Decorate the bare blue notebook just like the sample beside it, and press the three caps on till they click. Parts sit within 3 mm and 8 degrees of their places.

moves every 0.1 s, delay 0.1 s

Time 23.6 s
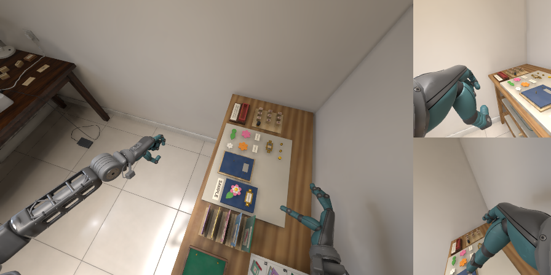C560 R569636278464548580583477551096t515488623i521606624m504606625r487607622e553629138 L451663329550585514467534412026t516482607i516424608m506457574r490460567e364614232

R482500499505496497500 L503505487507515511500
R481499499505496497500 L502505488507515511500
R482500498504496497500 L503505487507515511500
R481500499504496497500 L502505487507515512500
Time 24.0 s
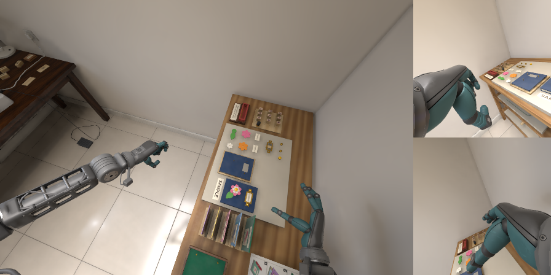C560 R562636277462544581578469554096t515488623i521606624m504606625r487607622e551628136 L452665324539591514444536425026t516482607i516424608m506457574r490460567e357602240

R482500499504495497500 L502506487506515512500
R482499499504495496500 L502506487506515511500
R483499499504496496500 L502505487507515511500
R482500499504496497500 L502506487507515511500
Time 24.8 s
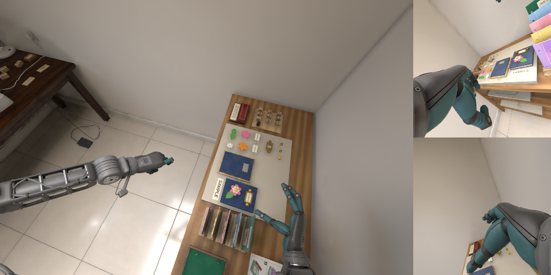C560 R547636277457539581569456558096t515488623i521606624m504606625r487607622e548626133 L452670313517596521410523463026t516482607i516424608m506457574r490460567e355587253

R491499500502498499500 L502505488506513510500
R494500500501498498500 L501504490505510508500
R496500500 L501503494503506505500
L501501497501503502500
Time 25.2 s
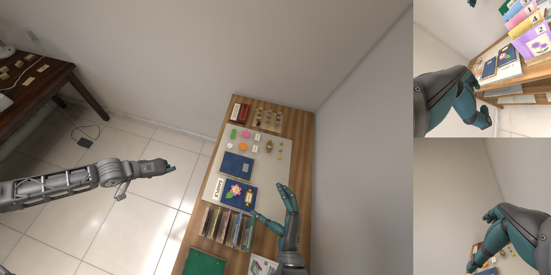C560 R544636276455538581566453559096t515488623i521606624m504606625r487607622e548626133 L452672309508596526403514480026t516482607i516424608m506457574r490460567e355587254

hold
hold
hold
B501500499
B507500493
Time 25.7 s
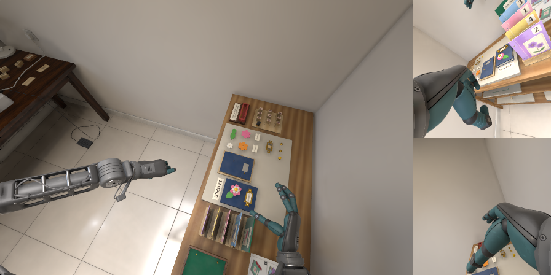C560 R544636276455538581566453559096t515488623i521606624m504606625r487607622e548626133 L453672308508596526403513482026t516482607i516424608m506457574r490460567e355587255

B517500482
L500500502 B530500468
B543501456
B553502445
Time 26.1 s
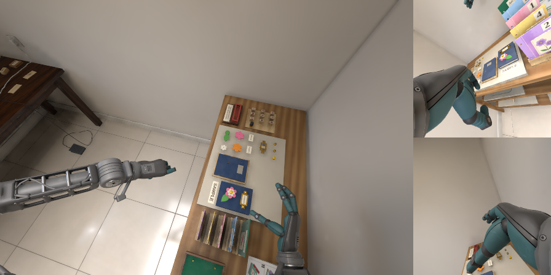C561 R546637274456538581567453558096t515488623i521606624m504606625r487607622e548627130 L455673307508596526402513483026t516482607i516424608m506457574r490460567e356588251

R500500502 B561504438
B566508432
B569512429
B568514429
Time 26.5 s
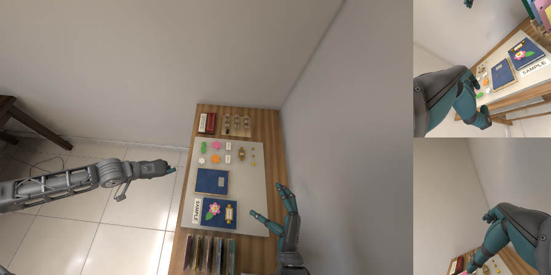C560 R550641276457538582567453557096t515488623i521606624m504606625r487607622e551631131 L459677310509596526402513484026t516482607i516424608m506457574r490460567e359592252

B565517431
L501500499 B559519436
B551519443
B542518453
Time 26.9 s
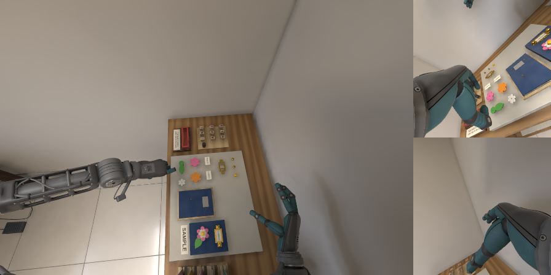C561 R547642274457538582567453557096t515488623i521606624m504606625r487607622e550633129 L457679308508596526402513484026t516482607i516424608m506457574r490460567e358594250

B531515464
B519510477
B508504490
hold
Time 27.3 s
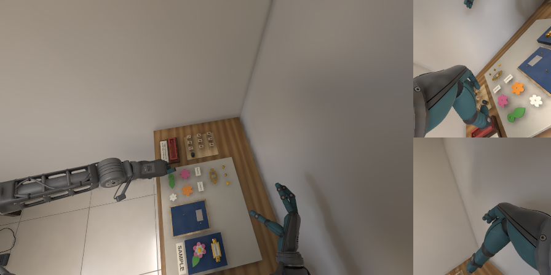C560 R545638276455538581566453559096t515488623i521606624m504606625r487607622e549629132 L454674309508596526402513482026t516482607i516424608m506457574r490460567e357589254

hold
hold
hold
hold
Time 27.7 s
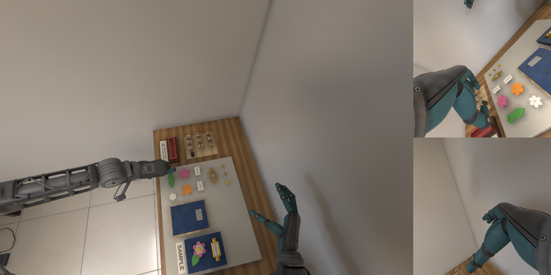C560 R545638276455538581566453559096t515488623i521606624m504606625r487607622e549629133 L454675308508596526403513482026t516482607i516424608m506457574r490460567e357589254

hold
L500511501498500501500
L500523502496500501500
L502536502493500501500
L502544503492500502500
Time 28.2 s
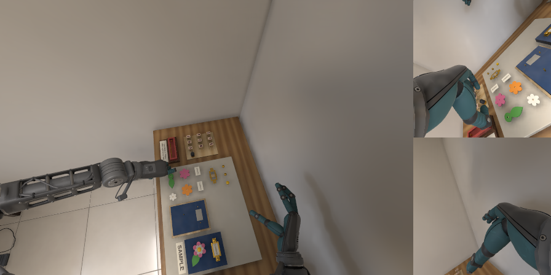C560 R545638276455538581566453559096t515488623i521606624m504606625r487607622e549629133 L454679308507597524402512481026t516482607i516424608m506457574r490460567e358593254

L502549504491500503500
L502550504491501503500
L501549503490500503500
L501547502490500503500
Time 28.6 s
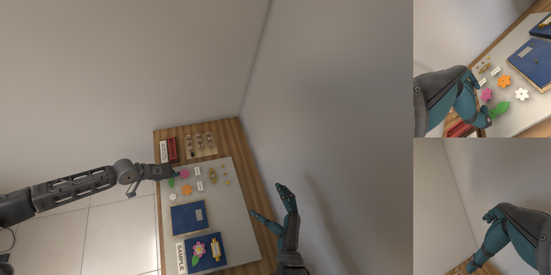C560 R545638276455538581566453559096t515488623i521606624m504606625r487607622e549629133 L454698309504599512402506481026t516482607i516424608m506457574r490460567e365607256

L501538501491500502500
L500527501494500502500
L499514500
L500505500499500501500
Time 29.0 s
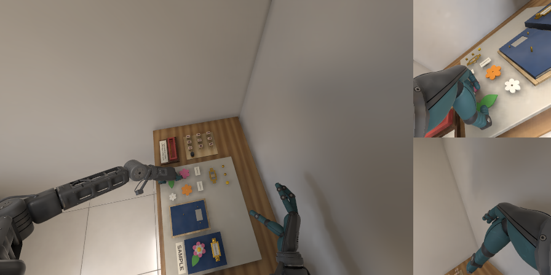C560 R545638276455538581566453559096t515488623i521606624m504606625r487607622e549629133 L455713309501600500402501481026t516482607i516424608m506457574r490460567e374617258

hold
L500500501
hold
L499504500t501495500i501505500
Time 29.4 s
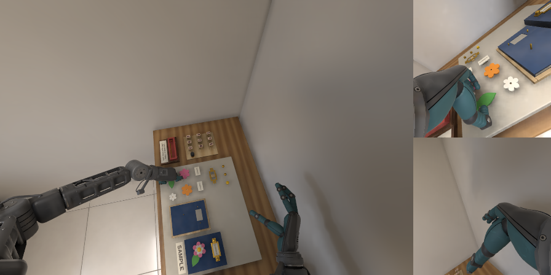C560 R545638276455538581566453559096t515488623i521606624m504606625r487607622e549629133 L455715309500600499402500481026t516482607i516424608m506457574r490460567e375618258

L499510500
L499512500500499500500i501505500
Li500505500
Li500505500
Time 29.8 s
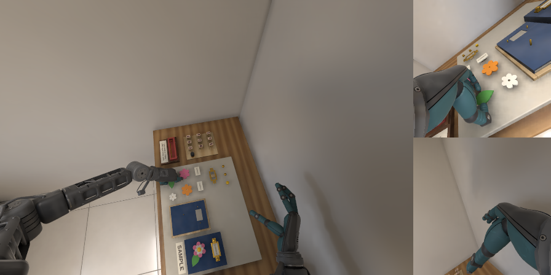C560 R545638276455538581566453559096t515488623i521606624m504606625r487607622e549629133 L455718309500600499402500480019t517477607i517430608m506457574r490460567e376620257

Lt499504500i500505500
Li500505500
Li501505500
Li501505500
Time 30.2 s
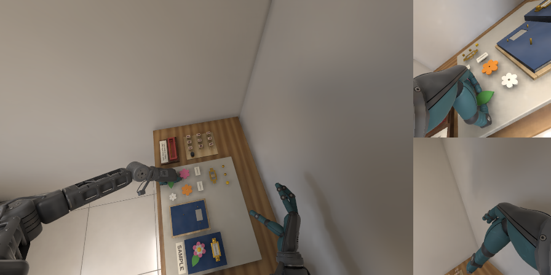C560 R545638276455538581566453559096t515488623i521606624m504606625r487607622e549629133 L454718309500600499402500480019t516480607i518436608m506457574r490460567e376620257

Li501505500
Li500505500
Li500505500
Lt500497499i500501499r500500499
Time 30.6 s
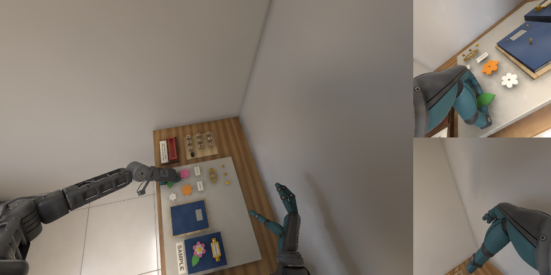C560 R545638276455538581566453559096t515488623i521606624m504606625r487607622e549629133 L454718309500600499402500480017t516481607i518441608m506457574r490460567e376620257

Lt501495499i501502498m500500497r500500497
hold
Lt500496499i501505498m500500497r500500497
Lm500500497r500500497
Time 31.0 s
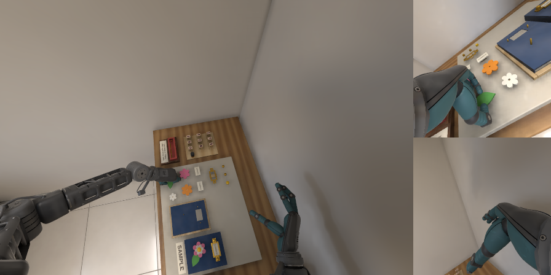C560 R545638276455538581566453559096t515488623i521606624m504606625r487607622e549629133 L454718310500600499402500480016t517479607i519439608m506457571r490460564e376620257

Lm500500497r500500497
hold
L501499499m500500497r500500497
L501494499
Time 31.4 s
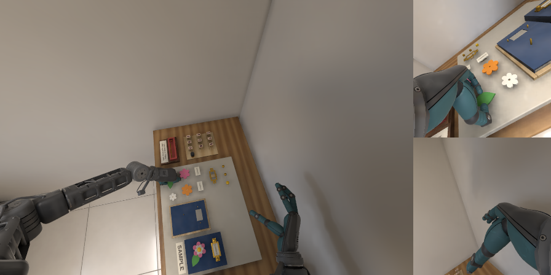C560 R545638276455538581566453559096t515488623i521606624m504606625r487607622e549629133 L454718310500600499402500480015t517478608i518439609m506457568r490460561e376620257

L501485499
L500473498m500499498r500499499
L503469490500503500500
L507474479499508500500
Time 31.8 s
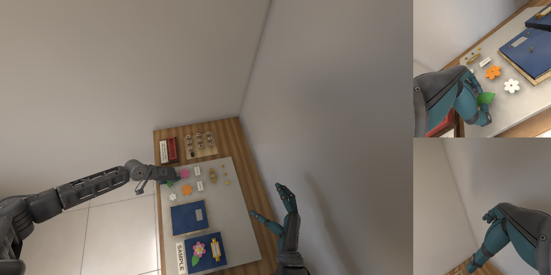C560 R545638276455538581566453559096t515488623i521606624m504606625r487607622e549629133 L455710309500600499402500480016t517478608i518439609m506456565r490460558e373617258

L512484468499514499500r499498499
L514493462499517499500
L515498457499519499500
L516500454499520500500
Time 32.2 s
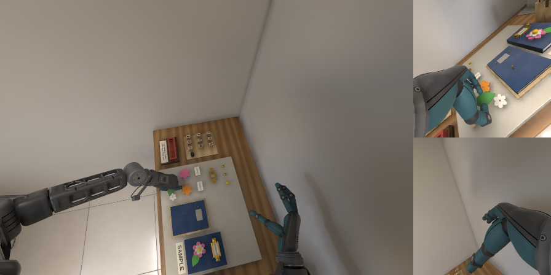C560 R545638276455538581566453559096t515488623i521606624m504606625r487607622e549629133 L459704296501600498400501499016t517478608i518439609m506456564r490458557e369612257

L517501452498521500500
L518501452498520500500
L516501456499520499500
L513501462499520499500
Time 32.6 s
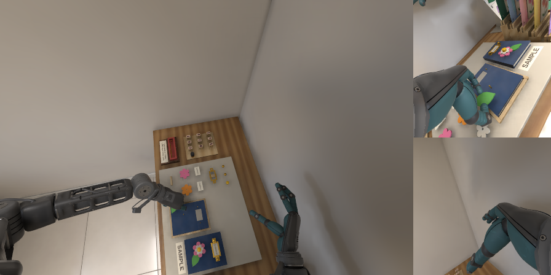C560 R545638276455538581566453559096t515488623i521606624m504606625r487607622e549629133 L466704276501600496404501527016t517478608i518439609m506456564r489457557e371615256

L510506470499516500500
L509513478499509500500
L506514485
L502508493
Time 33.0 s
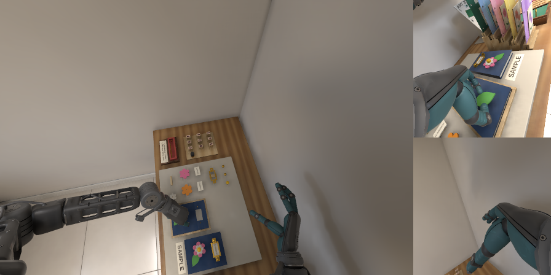C560 R545638276455538581566453559096t515488623i521606624m504606625r487607622e549629133 L470708265501600495411503545016t517478608i518439609m506456564r489457557e374619256

L500502499
Lt498497498
L500500500
L500500500500499500500
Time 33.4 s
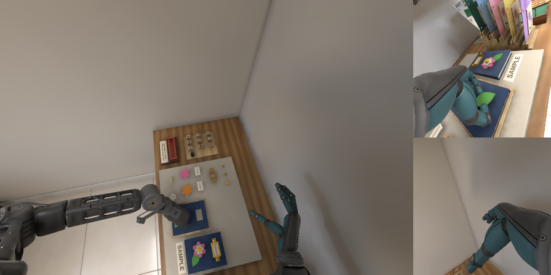C560 R545638276455538581566453559096t515488623i521606624m504606625r487607622e549629133 L470709264501600495411503545016t516478608i518439609m506456564r489457557e375620255

L501501499499495500500
L501503499498491501500
L501505498
L501507500
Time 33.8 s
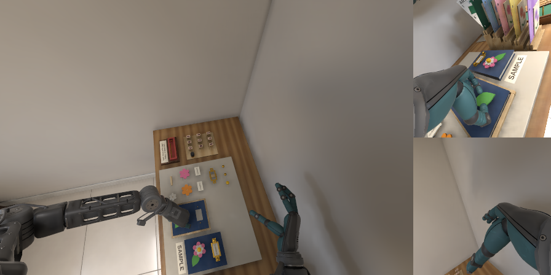C560 R545638276455538581566453559096t515488623i521606624m504606625r487607622e549629133 L470710263500600494407502537016t516478607i518439609m506456564r489457557e374620254

L500508500
L500508500
L500507500
L500507500
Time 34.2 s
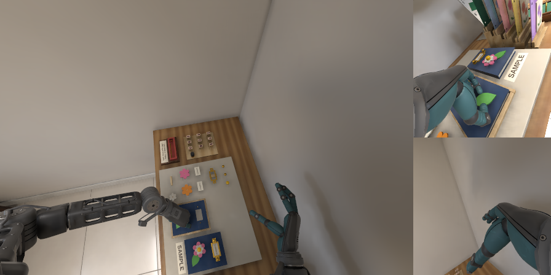C560 R545638276455538581566453559096t515488623i521606624m504606625r487607622e549629133 L471713264500600494407502537015t516478607i518439609m506456564r489457557e375621254

Lt500499499
L500502499t500500499i501505498m500500501r500501501
Lm500500502r500501502
L500501500500499500500m500500503
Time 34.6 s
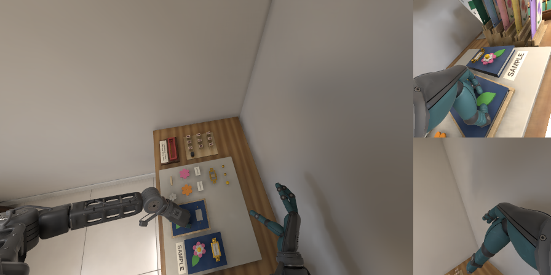C560 R545638276455538581566453559096t515488623i521606624m504606625r487607622e549629133 L471714263500600494407503537016t516478607i519440609m506456565r489458558e376622253

Li500505498r500500502
hold
Li500502499
L499501500t501500500i501500500m500500499r500500499
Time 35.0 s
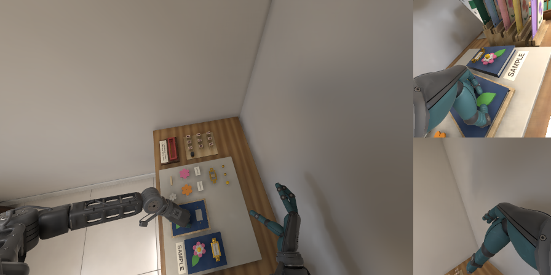C560 R545638276455538581566453559096t515488623i521606624m504606625r487607622e549629133 L471714263500600493407503536016t516479607i518440609m506456567r489458560e376622253

Lt500502500i501498500
L500499500t498504500i500495500
L501491501t498508503i498485500m500500502r500501502
L503479505t500503500i498487499m500501505r500501504
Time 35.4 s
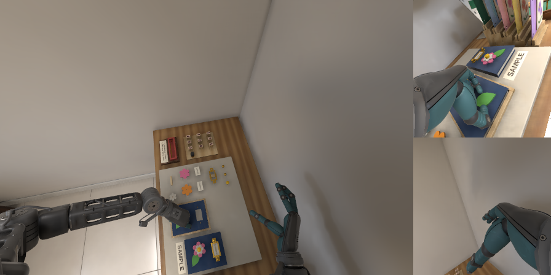C560 R545638276455538581566453559096t515488623i521606624m504606625r487607622e549629133 L470714263500600493407502536021t515482607i519437609m506456567r489458559e376622253

L506475512501498500500t502498499m500500505r500501505
L510479521501493500500i499498499m500500505r500501504
L515487530501487500500t501497499r501500503
L519493538501483500500
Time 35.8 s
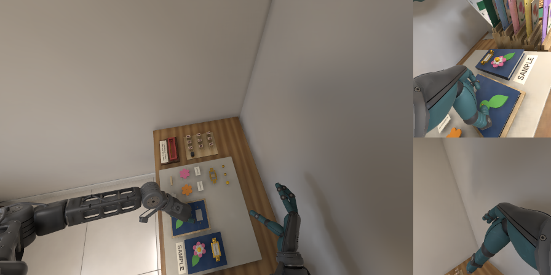C560 R545638276455538581566453559096t515488623i521606624m504606625r487607622e549629133 L473705269500600495405502530026t516482607i517425608m506456573r490460564e375620255

L521498543501481500500r500500501
L523499547502481500500
L523500548502481501500
L523500547502481501500
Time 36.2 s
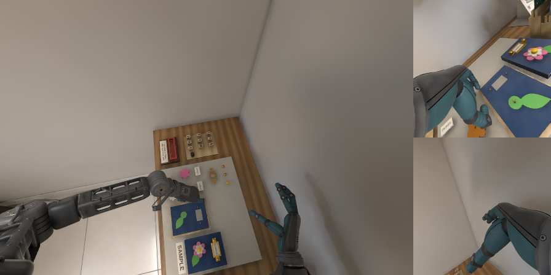C560 R545638276455538581566453559096t515488623i521606624m504606625r487607622e549629133 L482705287501600496400501505025t516481607i516425608m506456574r490460566e381624257

L521504542502482500500
L517511534502485500500
L511519524501490500500
L506525513
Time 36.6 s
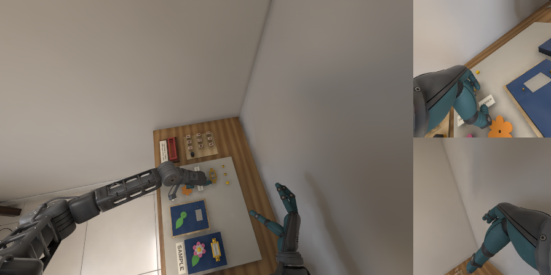C560 R545638276455538581566453559096t515488623i521606624m504606625r487607622e549629133 L490708303501600498402500482025t516481607i516425608m506456574r490460566e391631259

L502522505501499500500
L500512500
hold
hold
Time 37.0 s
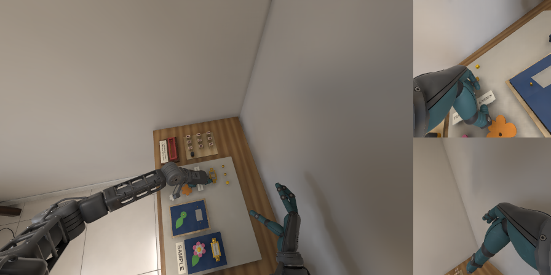C560 R545638276455538581566453559096t515488623i521606624m504606625r487607622e549629133 L491714305501600499402500480025t516481607i516425608m506456574r490460566e396634260

hold
L500507500t501496500i501505500
L500512500
L501511499i500505500
Lt500498500i500505500
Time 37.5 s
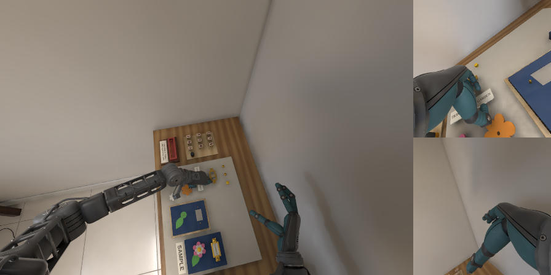C560 R545638276455538581566453559096t515488623i521606624m504606625r487607622e549629133 L491717305501600499402500480021t517478607i517429608m506456574r490460566e397634259

Lt500497500i500505500
Li501505500
Lt500497500i500505500
Lt500497500i500505500m500500501
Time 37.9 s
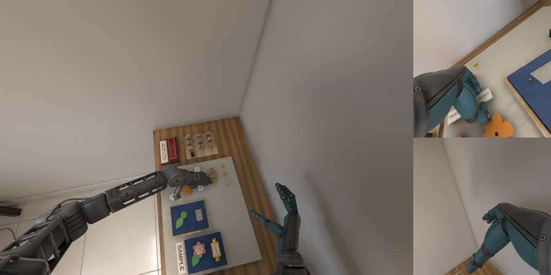C560 R545638276455538581566453559096t515488623i521606624m504606625r487607622e549629133 L491718305501600499402500480014t517475607i517435608m506456574r490460566e397635259

Lt500496500i500505500
Lt500499499i500502499
Lt500497498i501504498m500500497r500499498
L499498500i501504497r500500497
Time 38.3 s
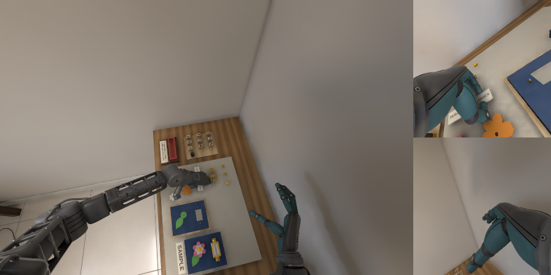C560 R545638276455538581566453559096t515488623i521606624m504606625r487607622e549629133 L491718305501600499402501480012t517474607i518437609m506456574r490460566e397635259

L500494500t500495498i501506497m500500497
L500486500t500496498m500500497r500500497
L500477499
L500472489i501506498m500500497r500500497
